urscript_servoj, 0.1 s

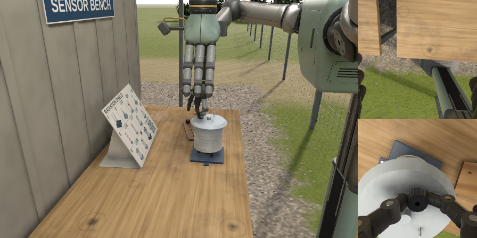R joints 101 34 -120 108 -66 0 -138, 492 -183 207, 2 -3 -100, 50 -86 4, 17, tips 0 -19 144, 23 78 145, 0 17 145, -23 79 145. L joints 156 51 -140 113 -84 36 -134, 447 353 496, 0 0 -100, 0 -100 0, 126, tips 0 76 145, 23 -74 147, 0 -74 147, -23 -74 147. Torso joints 939. Base. Camera 396 996 660, 15 -91 -38, -99 -16 0
servoj([1.7614, 0.5883, -2.0871, 1.8832, -1.1568, 0.0010, -2.4088]) # right
rq_move(220) # right
set_thumb([0.000, -0.019, 0.144]) # right
set_index([0.023, 0.078, 0.145]) # right
set_middle([0.000, 0.017, 0.145]) # right
set_ring([-0.023, 0.079, 0.145]) # right
servoj([2.7301, 0.8907, -2.4456, 1.9702, -1.4586, 0.6319, -2.3338]) # left
rq_move(0) # left
set_thumb([0.000, 0.076, 0.145]) # left
set_index([0.023, -0.074, 0.147]) # left
set_middle([0.000, -0.074, 0.147]) # left
set_ring([-0.023, -0.074, 0.147]) # left
set_torso([0.939])
set_base([0.000, 0.000, 0.0000])

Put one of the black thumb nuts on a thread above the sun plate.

servoj([1.7558, 0.5908, -2.0815, 1.8769, -1.1613, 0.0056, -2.3726]) # right
rq_move(250) # right
set_thumb([0.000, 0.006, 0.132]) # right
set_index([0.023, 0.079, 0.144]) # right
set_middle([0.000, -0.019, 0.126]) # right
set_ring([-0.023, 0.078, 0.145]) # right
servoj([2.7291, 0.8893, -2.4456, 1.9685, -1.4582, 0.6324, -2.3343]) # left
set_base([0.000, 0.000, -0.0004])
